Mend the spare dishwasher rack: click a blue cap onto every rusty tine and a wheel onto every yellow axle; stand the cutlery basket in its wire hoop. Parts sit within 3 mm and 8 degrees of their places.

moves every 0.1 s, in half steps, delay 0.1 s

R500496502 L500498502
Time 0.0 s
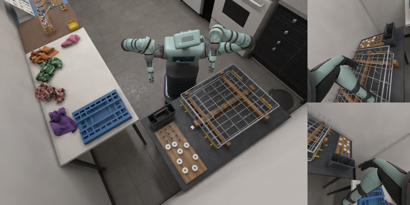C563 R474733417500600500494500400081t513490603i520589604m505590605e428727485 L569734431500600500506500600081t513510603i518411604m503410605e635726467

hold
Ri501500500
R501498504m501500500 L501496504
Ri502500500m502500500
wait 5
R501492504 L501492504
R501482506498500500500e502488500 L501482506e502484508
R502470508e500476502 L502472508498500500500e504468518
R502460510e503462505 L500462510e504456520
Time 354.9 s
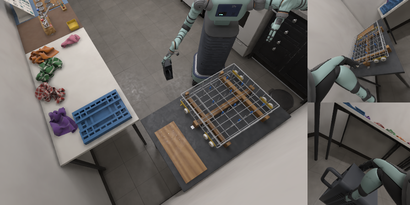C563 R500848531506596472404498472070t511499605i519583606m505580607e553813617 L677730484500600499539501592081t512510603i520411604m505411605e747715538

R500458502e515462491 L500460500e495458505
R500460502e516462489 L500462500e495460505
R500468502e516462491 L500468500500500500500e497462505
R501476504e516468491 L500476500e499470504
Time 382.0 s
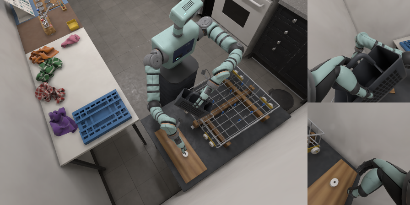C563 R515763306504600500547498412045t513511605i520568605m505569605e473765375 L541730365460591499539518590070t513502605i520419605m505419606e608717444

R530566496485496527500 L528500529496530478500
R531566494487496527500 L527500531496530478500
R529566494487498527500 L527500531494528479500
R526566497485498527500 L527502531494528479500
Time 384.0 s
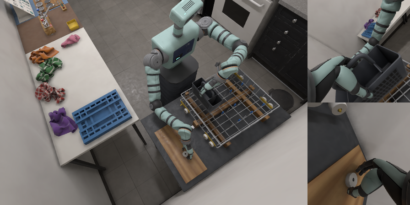C563 R524803302471594483551500414045t513511605i520568605m505569605e475775382 L557733381500600500586500551070t513502605i520419605m506419606e614715448

R501506504
R501502504t500505500i500495500m500495500
Rt500504500i500495500m500495500
Rt500504500i500495500m500495500
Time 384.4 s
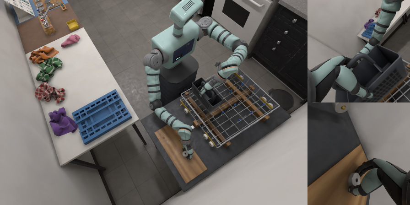C563 R524805302471594483551500414036t513515605i520563605m505564605e475775383 L557733381500600500586500551070t513502605i520419605m506419606e614715448

Rt500501500i500495500m501498500
Rt500499500i500494500m501501500
Rt500504499i500498499m500498499
Rt501512498i500496499m500495499
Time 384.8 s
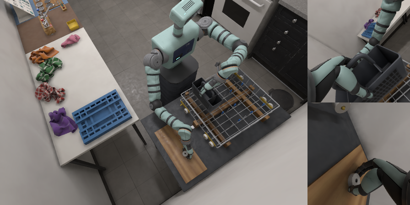C563 R524805302471594483551500414034t513514605i520560606m506562605e475775383 L557733381500600500586500551070t513502605i520419605m506419606e614715448

Rt501519496i499494498m499492498
Ri499492498m500492498
R498484502m500491497
R498460502t501511498i499494499m500493498
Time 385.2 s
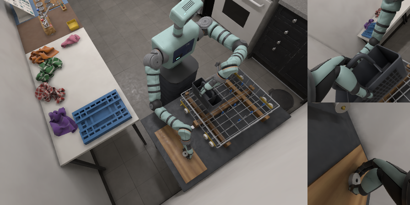C563 R524805302471594483551500414031t513517604i520560605m505561605e475775383 L557733381500600500586500551070t513502605i520419605m506419606e614715448

R498440511501500496500
R495432527508502488500
R493438544515504481500t501513497
R489456557519504474500t500514497i500493499m500492498
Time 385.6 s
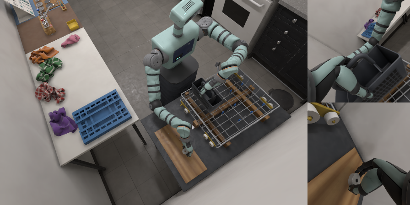C563 R523793306477596487550501413031t513517604i520560605m505561605e475775382 L557733381500600500586500551070t513502605i520419605m506419606e614715448

R487478566520504469500t501516496i500492498
R487494568522504469500t501517496m500491497
R487502570524502469500i499492498
R486504572524504469500
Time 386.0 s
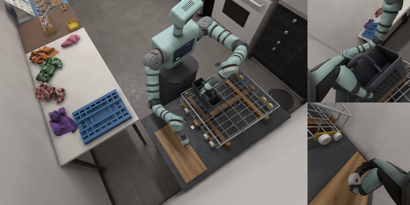C563 R521790320499600503548503412031t513517604i521560605m506561605e472781388 L557733381500600500586500551070t513502605i520419605m506419606e614715448

R486506572522504469500
R488508572522504469500
R488508572524504469500
R488508572524502469500
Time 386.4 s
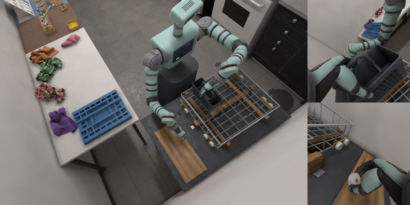C563 R519792335522596519547506412031t513517604i520560605m506561605e467789398 L557733381500600500586500551070t513502605i520419605m506419606e614715448

R487506570524502469500
R488506572524504469500
R488508572524504467500 Lt502475500m499513500
R488508572524502467500
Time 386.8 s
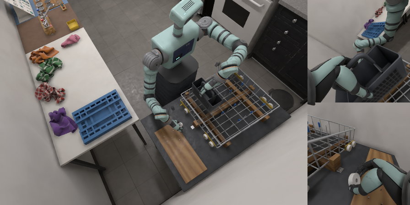C563 R517793351544583533547510412031t513517604i520560605m506561605e461795410 L557733381500600500586500551070t513502605i520419605m506419606e614715448

R488508574524502469500e488522572
R488508574522504469500e495520576
R490508571522504469500e483514577
R490508571524502469500e464502576
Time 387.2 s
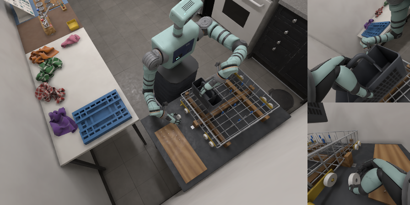C563 R515795367563564544547514413031t513517604i520560605m506561605e458800427 L557733381500600500586500551070t514502605i520419605m505419606e614716448

R490506571524502467500e454494576
R492506571522502467500e454490578
R503506565517502474500e466490566
R518502551511502485500e480490545
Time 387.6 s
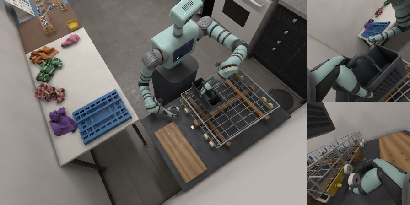C563 R513796382576539551549517414031t513517604i520560605m506561605e449799445 L557733381500600500586500551070t514502605i520419605m505419606e614716448

R523500534t500514497i499493499m500493498e491494524
R513498516t500511498i499495499m500494498e497498507
hold
Lt500475499m500512499
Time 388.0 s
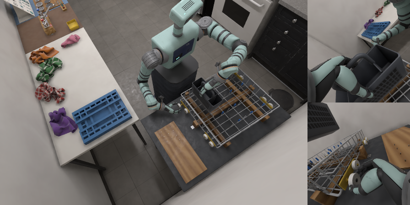C563 R517796388578534552549518415031t513517604i520560605m506561605e446798451 L557733381500600500586500551070t514502605i520419605m505419606e614716448

R500498502500500498500
hold
hold
R501494504e491498494
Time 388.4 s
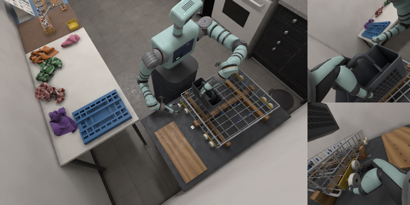C563 R517797388578534552549517415031t513517605i520560605m506561605e446798452 L557733381500600500586500551070t513502604i520419605m505419606e614716448

R503494504e484496491
R505496505e486494493
R507496507e491496496
R512496510
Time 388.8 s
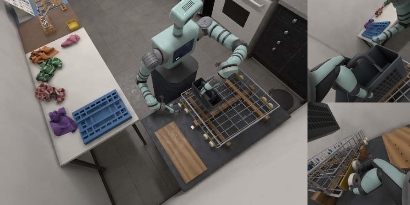C563 R517796388578534552549517415031t513517605i520560605m506561605e444797451 L557733381500600500586500551070t513502604i520419605m505419606e614716448

R517496513t501509498i499496499m500495499
R515496513t501503500i500498500m500498500 Lt499475500i500514501
R511496512t501499500i500501500m500499500
Rt501498500m500501500
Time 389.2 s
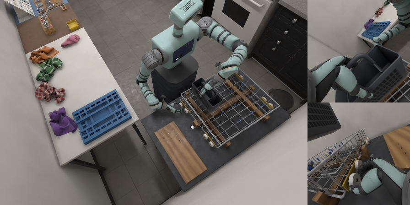C563 R520796389578534552549517415032t512517604i520561605m506563605e444797452 L557733380500600501586500551070t513502604i520419605m505419606e614716448

Rt501497500i500501500
Rt500497500i500502500m500501500
Rt500496500i500504500m500502500
R500496502m500503499
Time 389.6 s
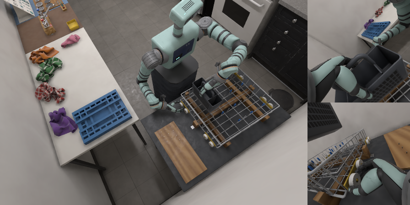C563 R521796390578534552549517415038t512514604i520563605m506565605e445797452 L557733381500600500586500551070t512502604i520419605m505419606e614716448

Ri500502500
Ri500501500m500501500 Lt502474500i499512501
R494498499m500499500
R482498493t500501500i500499500m499500501
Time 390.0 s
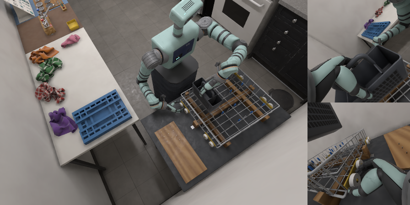C563 R520796390578534552549517415042t512512604i520566605m506567605e445797452 L557733381500600500586500551070t512502604i520419605m505419606e614716448

R480498492t500507500i500493500m499495500
R485498495498504500500t500512500i500488500m500489500
R492500500496506501500t500512500i500489500m500488500
R496500503496508501500t500506500i500494500m500490500
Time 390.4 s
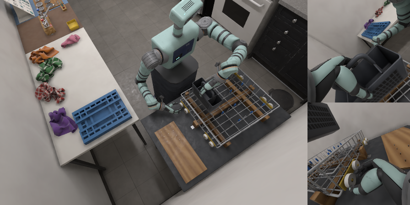C563 R517796388579534550548517414028t512519605i520558606m505560605e442796451 L557733381500600500586500551070t512502604i520419605m505419606e614716448

R498500502496510501500t500504500i500497500e497496517
R498500502496510499500t500501499i500498499m500499499 Lt503474500
R497500505496508499500t501507498i499495499m500498499e493494514
R499500504498506500500t500501500i500499500m500499500
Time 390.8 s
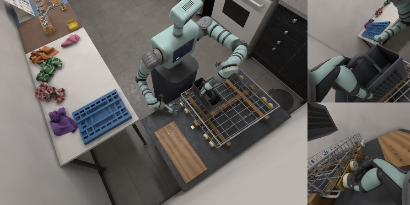C563 R516797388583535543541514410015t513525604i520552605m505554605e442795456 L557733381500600500586500551070t513502604i520419605m505419606e614716448

R501500504498504500500t500505499i499497499m500497499e488494502
R503498504t501509497i499496498m500495498e485494497
R505496505t500499501i500502501m500501501e491496496
R507496507i501503501
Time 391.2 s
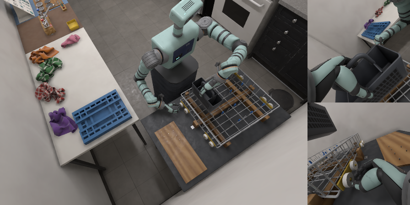C563 R517798388584536542540513409005t513531602i519549604m505550603e440794456 L557733381500600500586500551070t514502604i520419605m505419606e614716448

R510496508
R515496511m500501500
R516496511i500501500
R521498514t501498500e504502501
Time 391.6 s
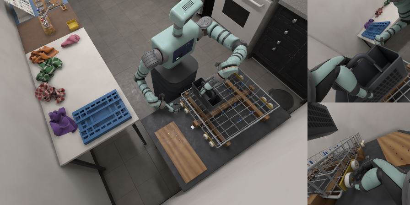C563 R518797389584536541539513409013t512528604i520552605m505553605e440794457 L557733380500600501586499551070t514502604i520419605m505419606e614716448

R526498517
R528498519t502497500e498500500
R531498520t503497501e498498498
R528500519t503499501m500499500
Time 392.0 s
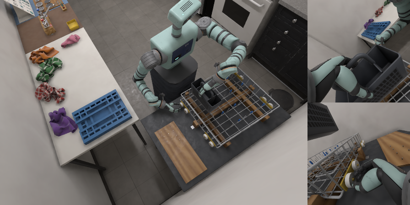C563 R518797389584536541539513409013t511527603i520552605m505553605e439794456 L556733380501600501586499551070t514502604i520419605m505419606e614716448

Rt503506499i500498500m500497499
Rt504512497i500495499m500494498 Lt500474500
Rt504514496i500494498m500494497
R529500521
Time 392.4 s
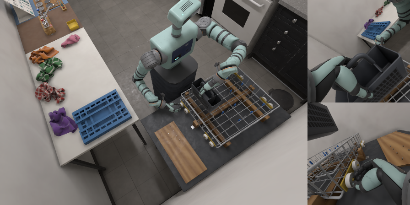C563 R519797389584536540538513409005t512533602i519551604m505549604e438793456 L556733380500600501586499551070t513502604i520419605m505419606e615716448

R527500525t500490503i501501501m500505502
R529498525t500487504i501501502
R529498523t500485504
Rt500484504i501501503
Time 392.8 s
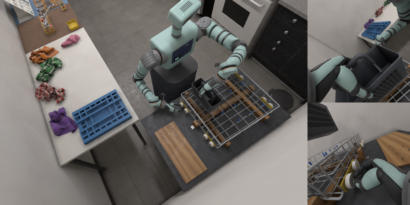C563 R519797389585535540538513408004t513534602i519551603m505552605e439794457 L556733380501600501586499551070t513502604i520419605m505419606e615716448

Rt501483504
R505494507498500500500t501482504i502503503
Rt501480504i502506504
Rt501481503i502506503
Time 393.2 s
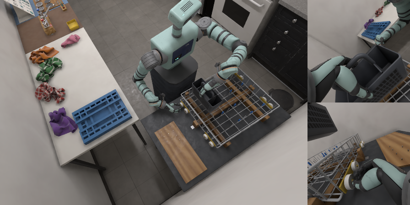C563 R519797388585536539537513408009t512530603i520550605m505553605e438793456 L557733380500600501586500551070t513502604i520419605m505419606e615716449

Rt502482503i502506502
Rt503483502i502506501
Rt503485502m500499500
R500496502t504479501i501509500m500505500 L501508504
